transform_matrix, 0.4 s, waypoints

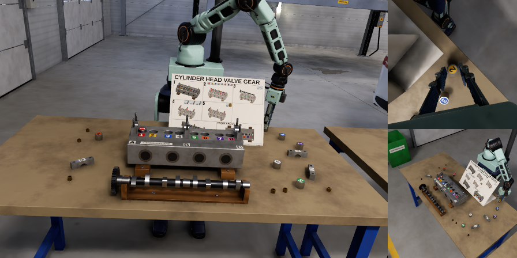R 199 387 841, -6 -9 -99, -87 50 1, 36. Base. Camera 1583 -66 1387, -92 7 -39, 4 100 7
matrix: -0.497 -0.865 -0.059 0.199 -0.861 0.501 -0.089 0.387 0.107 0.007 -0.994 0.841; gripper: 0.036
base: 0.000 0.000 0.000

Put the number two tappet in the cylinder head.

matrix: -0.498 -0.865 -0.059 0.199 -0.861 0.502 -0.088 0.387 0.106 0.007 -0.994 0.841; gripper: 0.000
